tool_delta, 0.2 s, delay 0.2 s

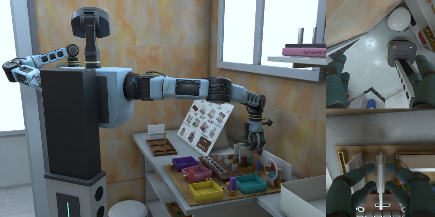R 418 470 1271, 0 100 0, 26 0 -96, 18, tips 19 -17 131, 19 17 131, -19 17 131, -19 -17 131. L -495 239 1588, 0 100 0, 93 0 -36, 112, tips 19 66 131, 19 -66 131, -19 -66 131, -19 66 131. Base. Camera 568, 0 21 98, 100 1 0

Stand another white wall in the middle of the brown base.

R500500500500500500486t500507500i500492500m500493500r500505500 L500500500500500500500 B500500500
